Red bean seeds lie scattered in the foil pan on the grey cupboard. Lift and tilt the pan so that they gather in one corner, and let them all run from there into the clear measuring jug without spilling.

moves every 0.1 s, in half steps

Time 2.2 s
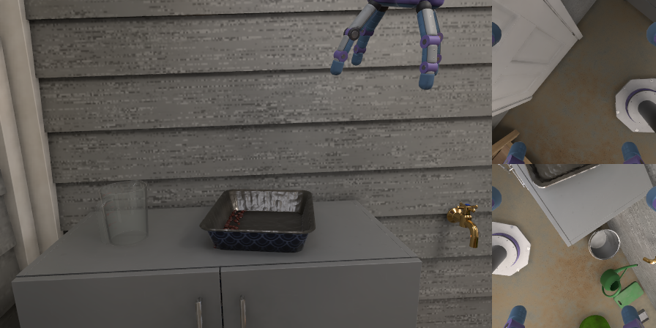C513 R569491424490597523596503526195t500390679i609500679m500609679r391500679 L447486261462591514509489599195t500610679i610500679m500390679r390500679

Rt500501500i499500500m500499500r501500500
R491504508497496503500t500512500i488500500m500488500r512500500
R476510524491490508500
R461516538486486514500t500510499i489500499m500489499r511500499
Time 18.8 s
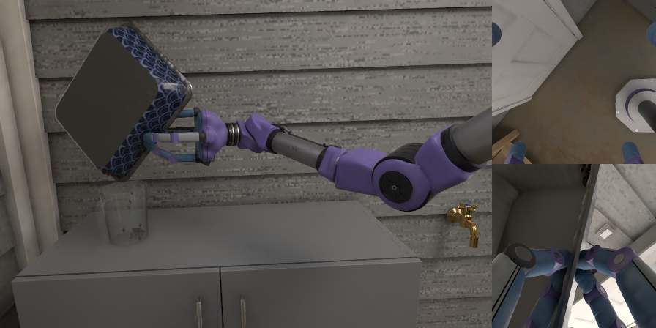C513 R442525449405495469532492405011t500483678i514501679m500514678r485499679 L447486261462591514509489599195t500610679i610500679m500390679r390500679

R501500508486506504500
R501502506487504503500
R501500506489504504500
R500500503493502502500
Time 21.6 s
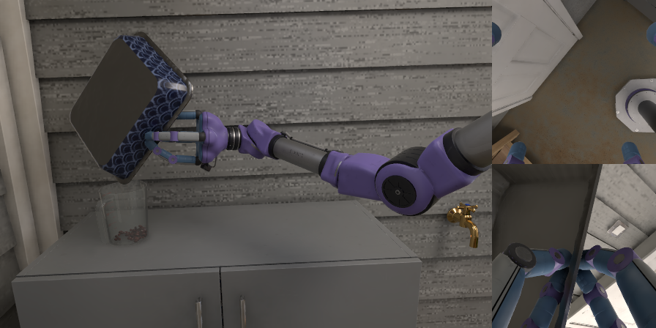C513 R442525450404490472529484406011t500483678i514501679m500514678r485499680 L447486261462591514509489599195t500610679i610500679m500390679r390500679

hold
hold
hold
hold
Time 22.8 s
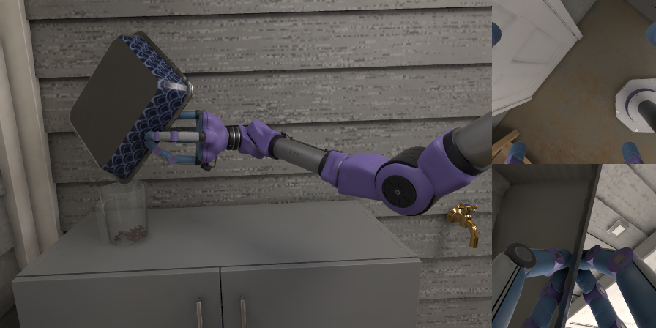C513 R442525450404490472529484406011t500483678i514501679m500514678r485499680 L447486261462591514509489599195t500610679i610500679m500390679r390500679

hold
hold
hold
hold
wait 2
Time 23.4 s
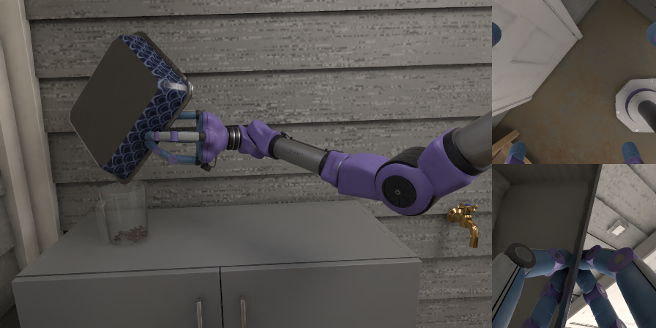C513 R442525450404490472529484406011t500483678i514501679m500514678r485499680 L447486261462591514509489599195t500610679i610500679m500390679r390500679

hold
hold
hold
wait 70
R500500497507498498500
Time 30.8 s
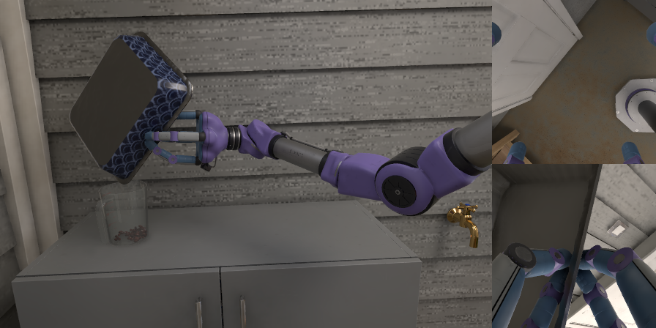C513 R442525450404490472529484406011t500483678i514501679m500514678r485499680 L447486261462591514509489599195t500610679i610500679m500390679r390500679

R499500492513494497500
R499498489518490497500
R499500486524488496500
R500502484528484497500
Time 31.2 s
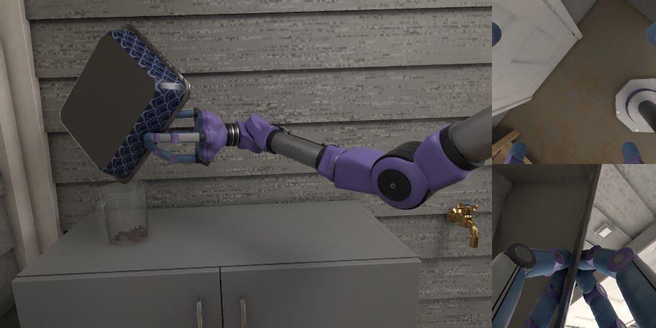C513 R442526448406496467533493406011t500483678i514501679m500514678r485499680 L447486261462591514509489599195t500610679i610500679m500390679r390500679

R501508480531484500500
R503514477533486504500
R506522474533488506500
R507526472534492512500
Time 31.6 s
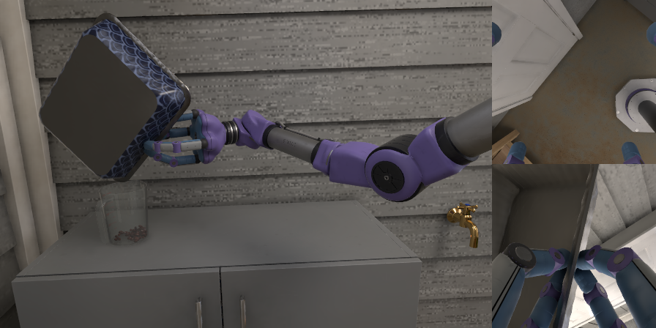C513 R443529443410504457544518412011t500483678i514501679m500514678r485499680 L447486261462591514509489599195t500610679i610500679m500390679r390500679

R508530471534496515500
R510530475534496512500
R509522479534494509500
R510510485535490505500
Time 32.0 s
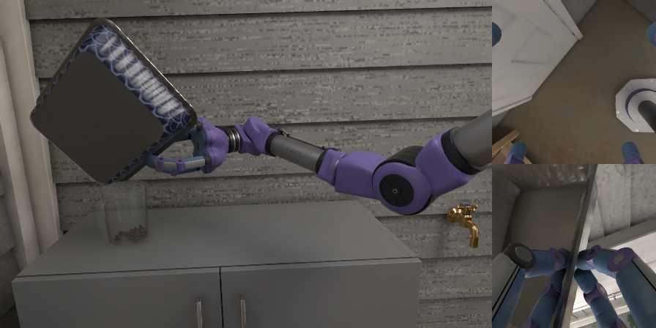C513 R445535437411508455544544421011t500483678i514501679m500514678r485499680 L447486261462591514509489599195t500610679i610500679m500390679r390500679

R518500491534490499500
R540486499529500495500
R563480505525512495500
R578488512524520496500
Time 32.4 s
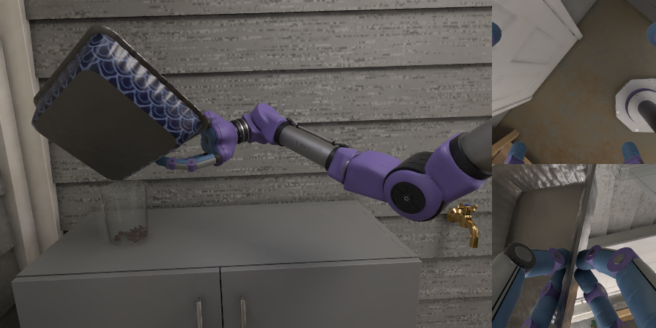C513 R453533437411520459545559433011t500483678i514501679m500514678r485499680 L447486261462591514509489599195t500610679i610500679m500390679r390500679

R583504515523522493500m499499500
R585518519522524492500
R585524519523526493500i498500500r502500499
R583530521523526490500
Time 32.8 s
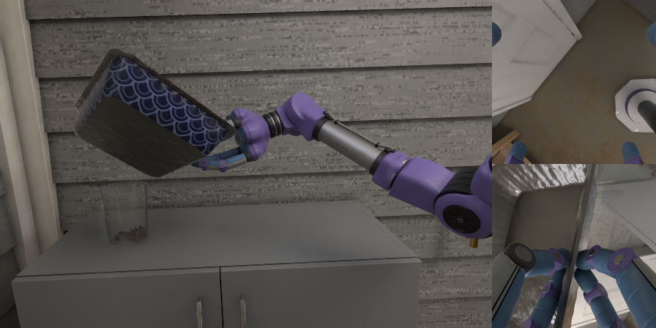C513 R471536442407531480536568437011t500483678i514501679m500514678r485499680 L447485261462591514509489599195t500610679i610500679m500390679r390500679

R582532520523524488500
R580536521523524488500
R580538521521526486500
R582540523520526485500
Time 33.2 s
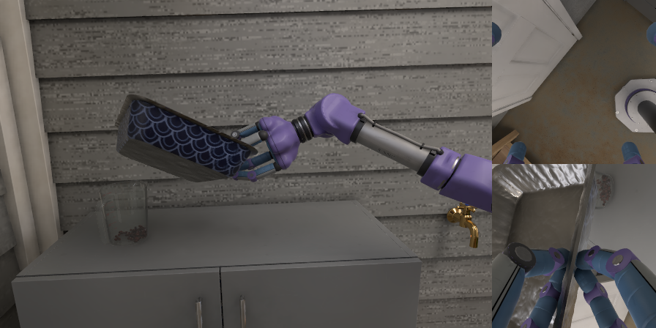C513 R488544447409542504532575442012t500483679i513501679m500514678r485499680 L447485261462591514509489599195t500610679i610500679m500390679r390500679

R581540524520526485500
R579544523521526484500
R579544523519526482500
R581546524518526481500
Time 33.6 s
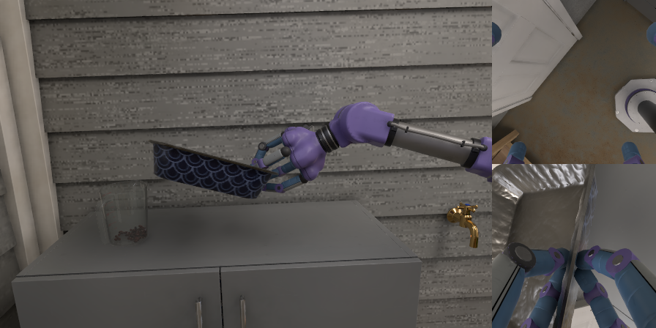C513 R506554453418550528531580448012t500483679i513501679m500514678r485499680 L447485261462591514509489599195t500610679i610500679m500390679r390500679

R581548524516526480500
R581550524515526479500
R581552527515526479500
R580554526514526480500
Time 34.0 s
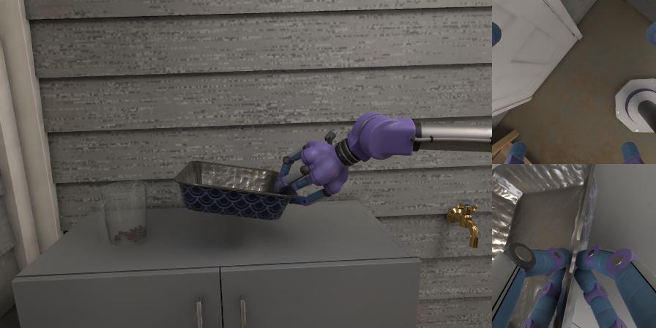C513 R524565459433557548533581451012t500483679i513501679m500514679r485499680 L447485261462591514509489599195t500610679i610500679m500390679r390500679

R575554525511524480500
R563550520508520481500
R550550517504518483500
R530544511498516483500
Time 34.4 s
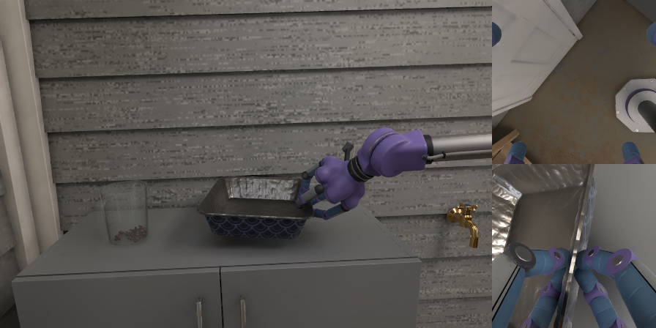C513 R537574463447560560536580452012t500483679i513501679m501514679r485499680 L447486261462591514509489599195t500610679i610500679m500390679r390500679

R511536506495514483500
R499528502496510486500
R496522499496508489500
R497514497497506495500
